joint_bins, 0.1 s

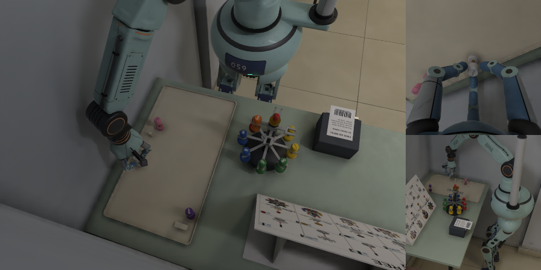R joints 24 52 83 3 40 32, 525 -238 848, 0 0 -100, 53 -85 0, 27, tips 0 -21 147, 19 11 146, -18 11 146. Torso joints 313. Base. Camera 770 129 1677, -41 -20 -89, -32 95 -7

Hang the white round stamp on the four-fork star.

128 128 128 128 128 128 35 128 130 128 127 127 128 130 127 128 128 128 128 128
